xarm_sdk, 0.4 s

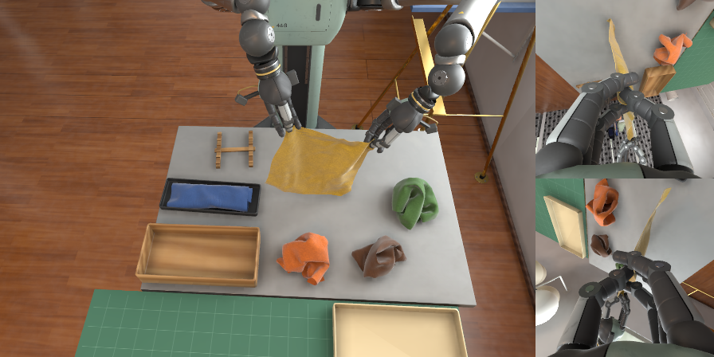R 627 -22 1109, 31 31 -90, -86 -31 -41, 0, tips 0 4 142, 23 -6 143, 0 16 150, -23 -3 143. L 614 204 1035, 15 -54 -83, 97 -8 23, 0, tips 0 1 143, 23 8 142, 0 -11 150, -23 7 143. Base. Camera 1269 -16 1870, -54 -6 -84, -5 100 -4
right.set_servo_cartesian([627.4, -22.2, 1109.1, -155.5, 9.8, -65.9])
right.set_gripper_position(0)
right.move_thumb(0.0, 3.6, 142.1)
right.move_index(23.0, -5.8, 142.7)
right.move_middle(0.0, 16.3, 149.9)
right.move_ring(-23.0, -3.5, 143.4)
left.set_servo_cartesian([614.1, 203.7, 1035.2, 164.3, 30.8, 77.2])
left.set_gripper_position(0)
left.move_thumb(0.0, 1.3, 143.3)
left.move_index(23.0, 8.4, 142.4)
left.move_middle(0.0, -11.4, 150.0)
left.move_ring(-23.0, 7.0, 143.0)
base.move(0.0, 0.0, 0.0)

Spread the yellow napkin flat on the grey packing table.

right.set_servo_cartesian([633.4, -39.2, 1089.7, -158.5, 17.0, -79.3])
right.set_gripper_position(3)
right.move_thumb(0.0, 13.9, 136.4)
right.move_index(23.0, -6.0, 142.6)
right.move_middle(0.0, -2.2, 142.8)
right.move_ring(-23.0, -4.1, 142.4)
left.set_servo_cartesian([631.6, 205.2, 1075.5, 159.5, 20.8, 82.1])
left.move_thumb(0.0, -11.1, 136.2)
left.move_index(23.0, 8.6, 143.0)
left.move_middle(0.0, 7.0, 142.7)
left.move_ring(-23.0, 7.7, 142.9)
